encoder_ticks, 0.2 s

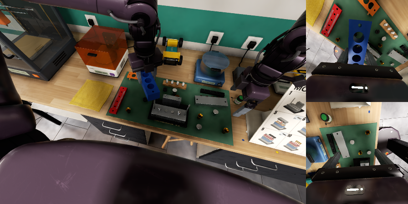R joints 127 50 -121 115 -79 20 60, 439 -232 956, 0 0 -100, -100 0 0, 110. L joints 127 31 -119 110 -72 26 19, 451 126 969, 0 0 -100, 56 -83 0, 50. Torso joints 664. Base. Camera 121 16 1359, 50 13 -86, 24 -97 0
3491,2617,673,3353,1149,2273,2733,110,3493,2402,698,3298,1233,2346,2268,50,664,0,0,2048

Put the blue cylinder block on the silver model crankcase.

3490,2617,673,3353,1150,2272,2733,110,3471,2338,754,3308,1232,2348,2601,40,664,0,0,2048
